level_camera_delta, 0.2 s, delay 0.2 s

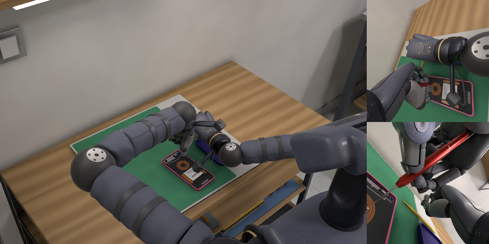R 45 960 1072, -26 64 73, -52 -72 45, 0, tips 35 65 102, 21 42 64, 5 40 64, -10 38 59, -22 38 55. L 25 944 926, -8 98 -18, -9 -19 -98, 0, tips 17 -36 107, 19 -57 108, 6 -45 63, -11 -43 56, -22 -42 51. Base. Camera 1796, 2 66 75, 100 -2 0

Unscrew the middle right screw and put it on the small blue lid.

R500500500t500500500i500500501m500500500r500500500l500500500 L500501502500588500500t500492495i501505497m500500500r500500500l500500500
